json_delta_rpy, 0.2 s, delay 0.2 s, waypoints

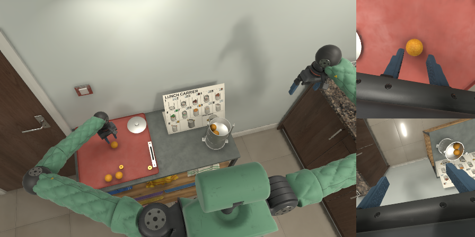R 473 -509 695, 0 0 -100, 0 100 0, 110. L 718 433 107, -18 -9 -98, -47 88 0, 44. Base. Camera -71 227 1611, 49 -14 -86, -23 -97 3

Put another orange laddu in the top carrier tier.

{"right": {"position": {"x": -0.4, "y": -0.1, "z": 0.1}, "rotation": {"roll": -0.1, "pitch": 0.1, "yaw": 0.0}}, "left": {"position": {"x": -0.2, "y": 0.1, "z": -7.5}, "rotation": {"roll": -0.1, "pitch": -0.2, "yaw": 0.9}}, "base": {"forward": 0.0, "left": 0.1, "turn_left": 0.0}}
